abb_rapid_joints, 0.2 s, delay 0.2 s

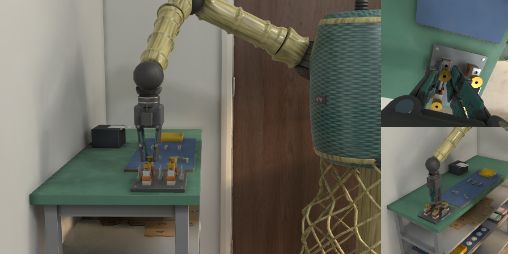R joints 119 17 44 94 -59 -57 -7, 776 -27 77, -1 -1 -100, -89 46 0, 21. Torso joints 636. Camera 1219 1398 394, -37 -92 -16, -93 37 0
MoveAbsJ [119.5,16.9,44.5,94.4,-58.8,-56.7,-6.8], vmax, fine, tool0;
g_MoveTo 21.3;
Set_torso [636.1];

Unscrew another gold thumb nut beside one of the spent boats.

MoveAbsJ [115.0,20.6,51.5,94.2,-65.5,-62.2,-53.5], vmax, fine, tool0;
g_MoveTo 18.2;
